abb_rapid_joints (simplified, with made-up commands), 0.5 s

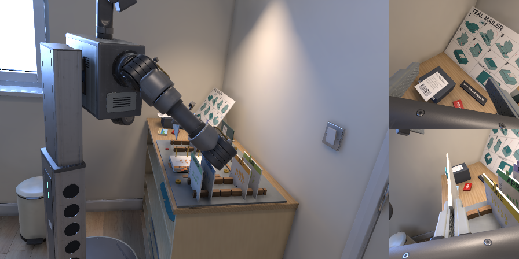R joints 39 41 -72 125 -8 -22 -123, 455 -13 207, 44 86 -25, 88 -47 -9, 4. L joints 26 -3 19 131 -31 -95 21, 585 342 320, 85 20 -49, 24 -97 2, 110. Torso joints 802. Base. Camera -417 -1123 652, 62 71 -33, 77 -62 12
T_ROB_R: MoveAbsJ [38.8,41.4,-71.7,125.0,-7.6,-22.2,-122.8], v10, fine, tool0;
T_ROB_R: g_MoveTo 3.8;
T_ROB_L: MoveAbsJ [26.2,-3.0,18.9,131.2,-31.0,-95.4,21.3], v10, fine, tool0;
T_ROB_L: g_MoveTo 110.0;
Set_torso [802.5];
Set_base [0.0,0.0,0.0];

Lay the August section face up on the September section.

T_ROB_R: MoveAbsJ [13.8,40.6,-67.1,127.8,22.7,-9.0,-128.2], v200, fine, tool0;
T_ROB_R: g_MoveTo 0.0;
T_ROB_L: MoveAbsJ [26.1,-3.0,18.9,131.3,-31.1,-95.4,21.4], v10, fine, tool0;
Set_base [0.1,0.0,0.0];
